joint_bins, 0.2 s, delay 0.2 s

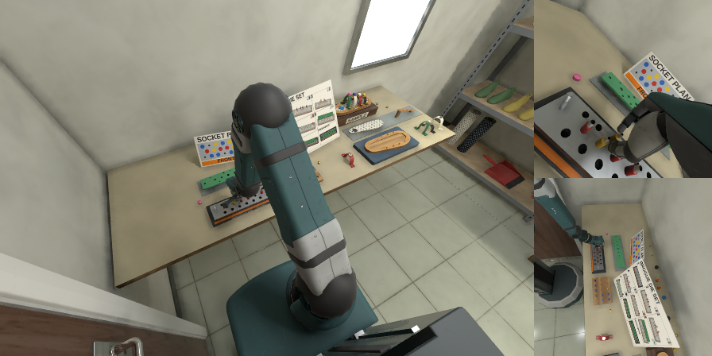R joints -7 40 128 -27 0, 530 70 849, 3 0 -100, 99 12 3, 8, tips 16 30 124, 16 64 126, 6 43 68. Torso joints 676. Base. Head -23 52. Camera 10 144 1621, 57 -24 -79, -38 -92 0

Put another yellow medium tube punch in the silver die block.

142 118 129 137 127 22 128 128 128 128 128 128 128 128 129 128 128 128 128 128 128
